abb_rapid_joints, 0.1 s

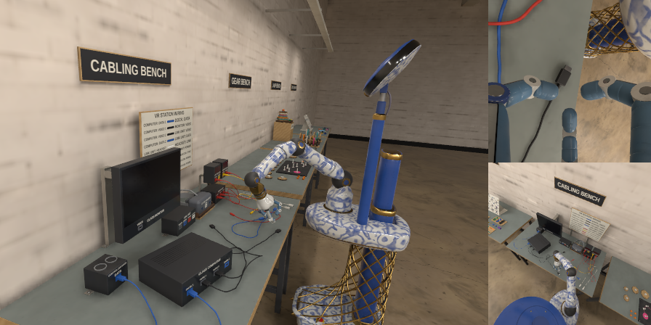R joints -26 53 34 75 -20 93 -103, 361 306 80, -39 -38 -84, -90 33 27, 29, tips 0 -23 133, 20 11 132, -20 11 133. Torso joints 530. Base. Camera 98 1671 702, 30 -92 -24, -95 -32 6
MoveAbsJ [-26.0,52.9,33.5,74.7,-19.9,92.9,-103.2], vmax, fine, tool0;
g_MoveTo 29.3;
Set_thumb [0.0,-22.6,132.8];
Set_index [19.7,10.9,132.3];
Set_middle [-19.8,11.3,132.5];
Set_torso [529.5];
Set_base [0.0,0.0,0.0];

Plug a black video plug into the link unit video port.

MoveAbsJ [-30.2,55.2,34.2,71.2,-24.0,95.1,-107.8], vmax, fine, tool0;
g_MoveTo 29.4;
Set_thumb [0.0,-22.5,132.8];
Set_index [19.1,11.2,132.4];
Set_middle [-19.5,12.1,132.4];
Set_base [0.1,0.0,0.0];
